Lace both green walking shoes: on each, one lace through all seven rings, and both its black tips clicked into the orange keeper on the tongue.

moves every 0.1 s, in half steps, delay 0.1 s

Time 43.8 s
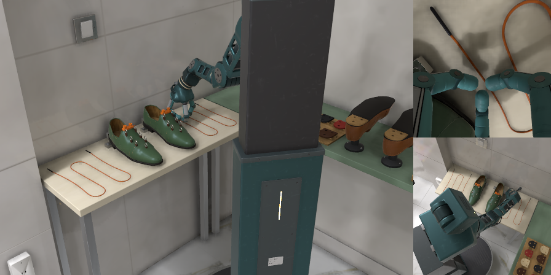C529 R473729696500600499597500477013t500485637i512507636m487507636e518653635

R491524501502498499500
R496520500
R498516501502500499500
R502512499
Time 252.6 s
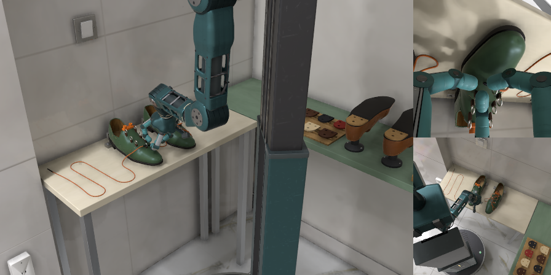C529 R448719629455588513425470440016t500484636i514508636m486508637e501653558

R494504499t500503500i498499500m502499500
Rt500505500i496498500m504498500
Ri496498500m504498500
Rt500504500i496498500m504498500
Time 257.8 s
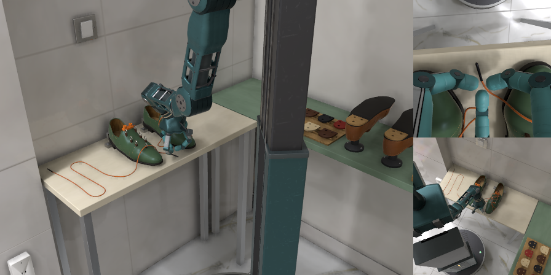C529 R466727631495600501404496473013t500486636i513508636m487507636e489649574

R492502503500468496500
R498502501499488498500
hold
hold
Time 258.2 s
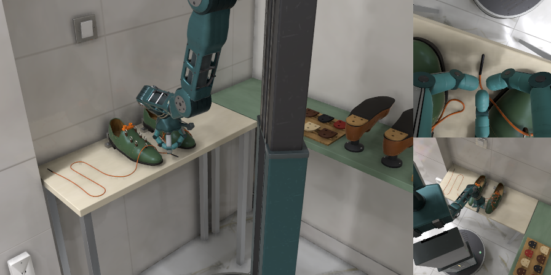C529 R464727632500600500416500446013t500486636i513508636m487507636e489650573

R501506502502512499500
R505512504501524497500
R505520504502524499500
R503524501499518503500
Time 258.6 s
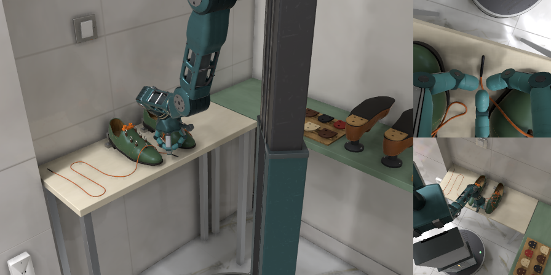C529 R465728632501600500412501452013t500486636i513508636m487507636e487649575

R500524500
R500518500
hold
hold
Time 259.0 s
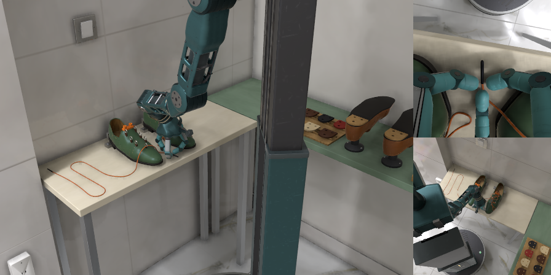C529 R465733633500600500409500459013t500486636i513508636m488507635e486648578

Rt500503500i498499500m501500502
Rt500505500i496498500m503498501
Rt500505500i496498500
Rt500505500i496497500m503498501
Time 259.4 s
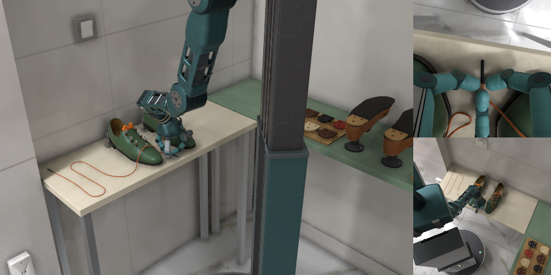C529 R465733633499600500409500460008t500488636i512507636m489506635e486648578

Rt500505500i496497500m503498502
Rt500505500i496498500
Rt500505500i495497500m503498501
Rt500501499i495497499m499501500
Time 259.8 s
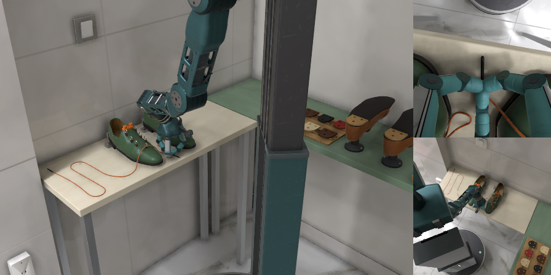C529 R465733633499600500409500460000t500493637i508505637m493504636e486648578

Rt500502498i497499498m501499499
Rt500505496i494497495m505497497
Rt500508495i491495493m508495495
Rt500509494i489494492m509495494
